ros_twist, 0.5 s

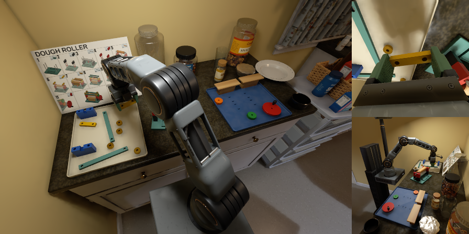R 550 198 97, 0 1 -100, 33 -94 -1, 75. Base. Camera 12 142 602, 59 -20 -78, -32 -95 0

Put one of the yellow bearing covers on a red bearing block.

twist: {linear: {x: -0.040, y: -0.091, z: 0.073}, angular: {x: 0.00, y: -0.01, z: 0.72}}
gripper: {position: 0.066}
cmd_vel: {linear: {x: 0.000, y: 0.000}, angular: {z: 0.000}}
